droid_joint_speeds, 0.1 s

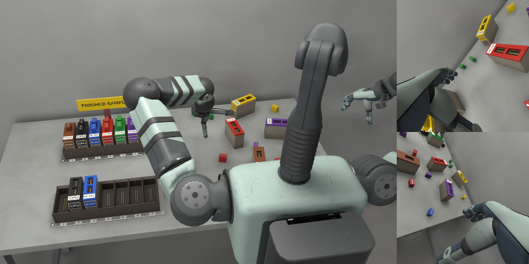R joints 152 81 48 106 68 -16 -89, 453 -381 1072, 0 0 -100, 87 49 0, 81, tips 13 -10 103, 18 89 104, 3 90 105, -11 90 102. L joints 118 23 57 99 53 13 -19, 574 110 987, 0 0 -100, -100 5 0, 81, tips 13 27 93, 18 -106 94, 3 -106 94, -10 -106 92. Torso joints 755. Base. Camera -503 284 1873, 76 -11 -64, -15 -99 0

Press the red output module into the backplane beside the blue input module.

[0.00, 0.00, 0.00, 0.01, 0.00, 0.00, 0.01, 0.00, 0.000, 0.000, 0.000, 0.000, 0.000, 0.000, 0.000, 0.000, 0.000, 0.000, 0.000, 0.000, -0.37, -0.99, 0.04, -1.10, 0.20, -0.18, 0.41, 0.00, 0.000, 0.000, 0.000, 0.000, 0.000, 0.000, 0.000, 0.000, 0.000, 0.000, 0.000, 0.000, 0.000, 0.000, 0.000, 0.00]
